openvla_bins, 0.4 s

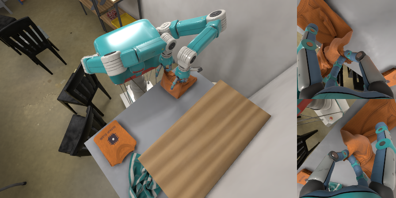R 108 -193 904, 6 43 90, 66 66 -36, 0, tips 0 -1 122, 76 0 122, 0 12 121, -76 0 122. L 195 -111 858, 7 43 90, 67 65 -36, 1, tips 0 3 123, 75 0 122, 0 -11 122, -76 0 122. Base. Camera 949, -7 -42 -90

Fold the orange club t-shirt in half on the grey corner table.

128 129 127 128 128 128 1 128 128 128 128 128 128 128 128 128 128 128 128 127 129 128 128 129 130 0 128 128 128 128 128 128 128 128 128 128 128 128 128 128 129
